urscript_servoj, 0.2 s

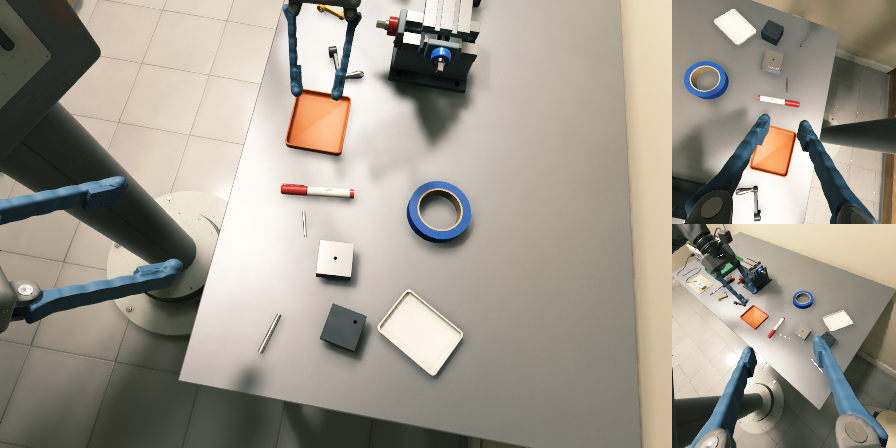R joints 70 41 -35 133 -121 105 -16, 411 -56 344, 29 67 -69, 93 -38 2, 90. L joints 26 75 -13 129 -108 95 -46, 413 276 189, 21 -49 -84, -89 -45 4, 44. Camera 629 -73 748, -13 29 -95, 86 51 4
servoj([1.2238, 0.7227, -0.6024, 2.3270, -2.1131, 1.8292, -0.2725]) # right
rq_move(70) # right
servoj([0.4608, 1.3160, -0.2248, 2.2520, -1.8789, 1.6513, -0.8041]) # left
rq_move(165) # left

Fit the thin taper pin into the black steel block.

servoj([1.1516, 0.7179, -0.6789, 2.2148, -2.1076, 1.7524, -0.4606]) # right
servoj([0.7774, 1.1016, -0.5890, 2.2432, -2.2131, 1.8895, -0.6887]) # left
rq_move(193) # left
